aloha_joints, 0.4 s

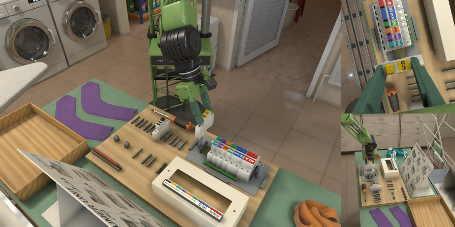R joints -4 31 109 36 30 99, 840 133 183, 22 32 -92, 82 -57 0, 44. Torso joints 581. Base. Camera 1437 62 720, -75 -5 -66, -4 100 -3
[-0.077, 0.543, 1.898, 0.634, 0.528, 1.733, 0.42, 0.581, 0.000, 0.000, 0.000]

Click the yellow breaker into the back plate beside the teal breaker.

[-0.104, 0.623, 1.907, 0.750, 0.448, 1.628, 0.33, 0.581, 0.000, 0.000, 0.000]
